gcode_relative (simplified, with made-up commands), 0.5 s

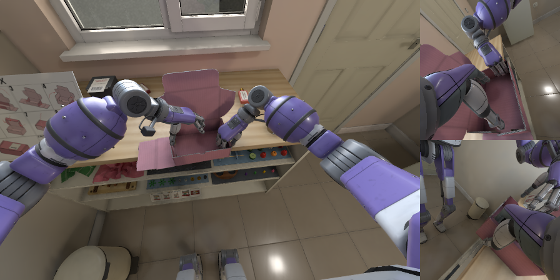R 432 -110 889, -2 6 -100, -36 93 7, 8, tips 16 34 125, 21 59 126, 4 54 125, -12 50 121. L 440 37 973, 1 -2 -100, -39 92 -2, 96, tips 15 11 123, 21 -103 125, 4 -106 125, -13 -106 121. Base. Head -6 54. Camera 113 -7 1391, 58 -6 -81, -10 -99 0

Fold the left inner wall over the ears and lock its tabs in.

T1 G91 G1 X0.8 Y-0.3 Z0.4 A-0.6 B0.1 C-1.9 S41.9
T1 M100 (thumb) -0.2 -19.6 0.2
T1 M100 (index) -0.1 18.6 -0.2
T1 M100 (middle) 0.0 17.5 -0.2
T1 M100 (ring) 0.0 22.6 1.1
T2 G91 G1 X-29.7 Y42.5 Z-1.6 A-1.6 B-0.4 C0.1 S96.0
T2 M100 (thumb) 0.0 17.6 -13.2
T2 M100 (index) -0.3 -19.6 -13.5
T2 M100 (middle) -0.1 -18.1 -14.3
T2 M100 (ring) -0.1 -18.7 -14.8
